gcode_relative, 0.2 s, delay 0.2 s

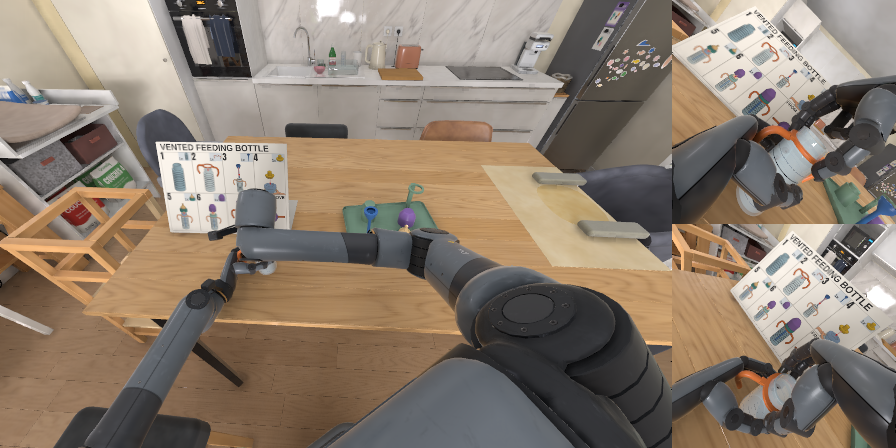R 604 -75 118, -1 2 -100, 99 -13 -1, 54, tips 17 9 123, 26 79 125, 6 80 125, -14 43 56. L 604 -79 67, 2 -99 -12, -100 -2 0, 47, tips 17 -13 124, 26 -76 125, 6 -77 124, -15 -79 121. Head -30 45. Camera 121 -41 619, 62 -35 -70, -50 -87 0

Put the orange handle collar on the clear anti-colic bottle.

T1 G91 G1 X0.0 Y0.0 Z-0.4 A0.0 B0.0 C0.0 S67.9
T1 M100 (thumb) -0.1 -3.4 0.0
T1 M100 (index) 1.1 6.5 0.0
T1 M100 (middle) 0.0 5.5 0.0
T1 M100 (ring) -0.1 -1.6 4.5
T2 G91 G1 X0.0 Y0.0 Z0.0 A0.0 B0.0 C0.0 S32.0
